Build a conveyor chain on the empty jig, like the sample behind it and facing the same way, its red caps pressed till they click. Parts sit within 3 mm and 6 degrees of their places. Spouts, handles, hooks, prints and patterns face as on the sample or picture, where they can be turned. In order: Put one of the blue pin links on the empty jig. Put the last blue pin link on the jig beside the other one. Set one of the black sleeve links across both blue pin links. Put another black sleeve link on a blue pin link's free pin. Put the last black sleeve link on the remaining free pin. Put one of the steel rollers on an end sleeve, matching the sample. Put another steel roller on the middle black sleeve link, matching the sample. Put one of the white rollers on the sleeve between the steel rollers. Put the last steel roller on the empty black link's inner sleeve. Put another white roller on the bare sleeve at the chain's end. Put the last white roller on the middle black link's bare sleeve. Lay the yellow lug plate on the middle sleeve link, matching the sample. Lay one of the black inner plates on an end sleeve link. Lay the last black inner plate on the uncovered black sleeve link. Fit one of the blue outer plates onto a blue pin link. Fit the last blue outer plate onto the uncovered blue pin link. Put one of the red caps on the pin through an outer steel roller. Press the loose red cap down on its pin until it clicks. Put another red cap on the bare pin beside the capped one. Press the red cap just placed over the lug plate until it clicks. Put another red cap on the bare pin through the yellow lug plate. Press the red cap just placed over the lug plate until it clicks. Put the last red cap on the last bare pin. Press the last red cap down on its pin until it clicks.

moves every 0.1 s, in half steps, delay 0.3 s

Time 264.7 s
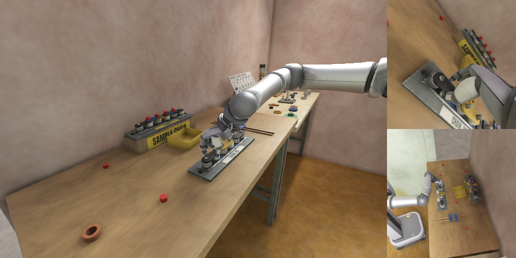C522 R511574374500600501423500564014t513521604i513558605m506537553r491536547e585521410

R500500500t500498500i500501500
R500498500t500497500i500503500
R501486499t500497500i500503500
R501472501t500501500i501500500e503494503
R505456510t500494500i500505500m500499503r500499502
R509446525t500495500m500500505r501498505
R522454553m500500506r501498506
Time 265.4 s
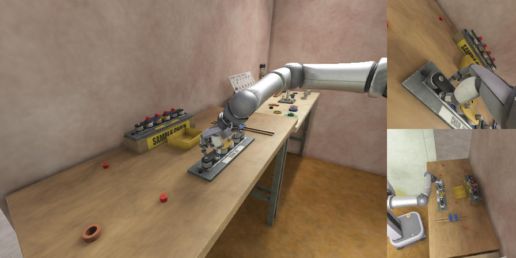C522 R511573374500600501423500564019t513517604i513561606m506537553r491536547e585521410

R534472578m500500505
R544490600m499500505r500500504e579496559
R548498613e587504559
R551502618e591510554
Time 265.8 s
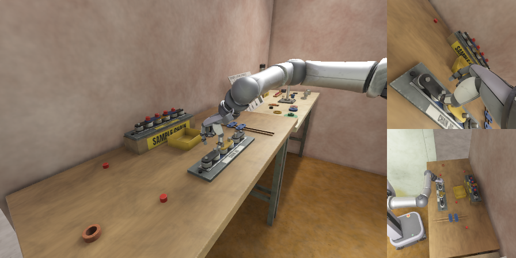C522 R513565379500600501423500564026t513513604i513566606m506537558r492534552e588518412

R552502621m500500501r500500501
R552502621
R550502620
R551502618e592508527
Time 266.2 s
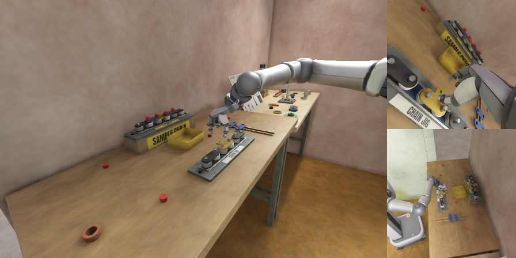C522 R520564398500600500423500564026t513513604i513566606m505537562r492534555e601518422

R550502620
R552502621
R552500621
R552500621499500501500
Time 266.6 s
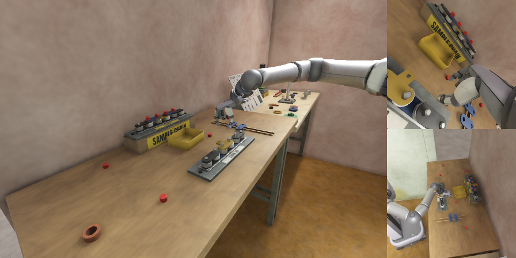C522 R529564418500600500423500564026t513513604i513566606m505537562r492534555e617518428

R551504618
R550514617
R547524611e540514501
R541540595
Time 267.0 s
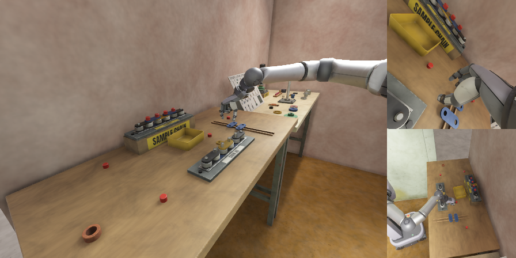C522 R537564439500600500423500564026t513513604i513566606m505537562r492534555e629519431

R531552572
R520550543
R511540521
hold
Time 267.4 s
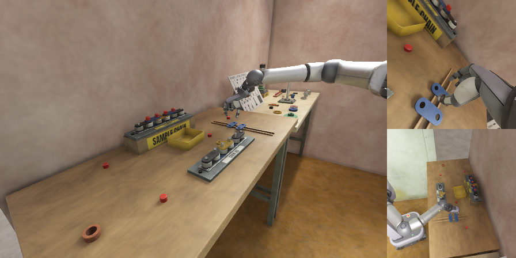C522 R544569457499600499423500564026t513513604i513566606m505537562r492534555e637521431

R500512500
hold
hold
hold
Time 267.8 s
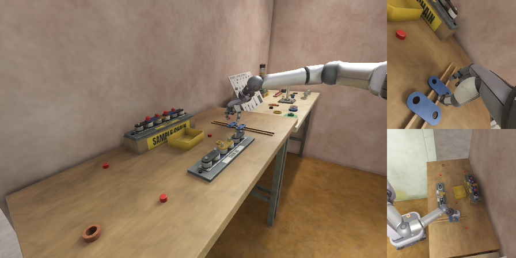C522 R546575461499600500423500564026t513513604i513566606m505537562r492534555e638522431

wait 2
R499504499
R499508499
R499516501
R499522501
R499528501
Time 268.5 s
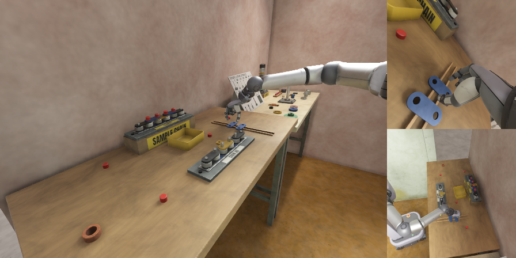C522 R546575461499600500423500564026t513513604i513566606m505537562r492534555e638522431

R500528500
R500524500
R500516497t500504500i500496500
R499510499t500508500i500492500
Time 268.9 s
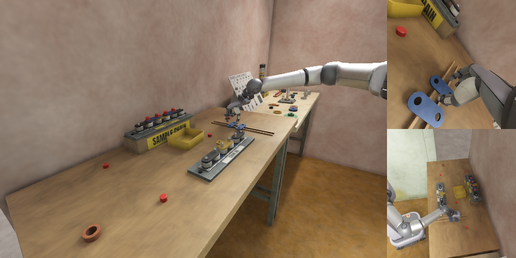C522 R546578461499600500423500564026t513513604i513566606m505537562r492534555e637523431

R499506499t500506499i500494499m500500499
Rt500502500i500497500m501500500
Rt500503500i500496500m500500501
Rt500505499i500494499m500500499
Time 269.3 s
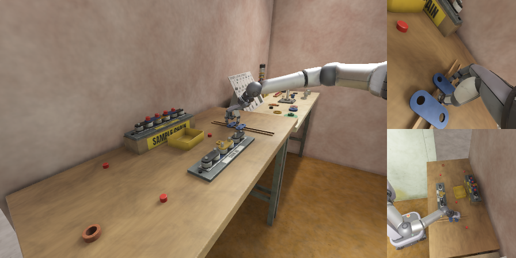C522 R546581461499600500423500564021t513516605i513563606m505537562r492534555e637524431

Rt501513497i502486496m500500497r500500498
Rt501519495i502481494
Rm500500497r500500497
Rt501519494i502482494m500500497
Rr500500498
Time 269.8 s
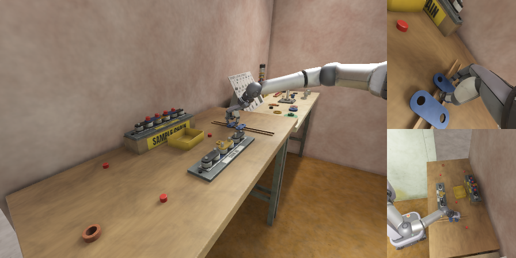C522 R546581461499600500423500564015t513520604i513557605m505537560r492534554e636524431

R500496497i503482494m500500497r500500498
R500488497
R498470493m500500498r500500498
R497448486m500500498r500500498
R493432463
